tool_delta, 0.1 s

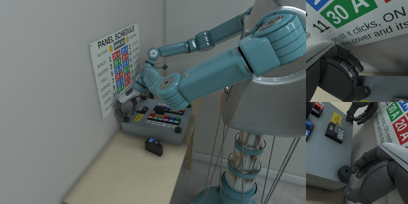R -75 550 1016, -3 100 1, -69 -1 -72, 31, tips 15 23 124, 23 70 125, 7 70 125. L -137 548 821, -3 100 1, 95 3 32, 30, tips 15 -23 124, 24 -69 125, 7 -68 125. Base. Camera 631, -2 51 86, 100 3 0

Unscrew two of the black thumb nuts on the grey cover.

R519509504500500500499t500501500i500500500m500500500 L479489505500500500501t500500500i500500500m500498501
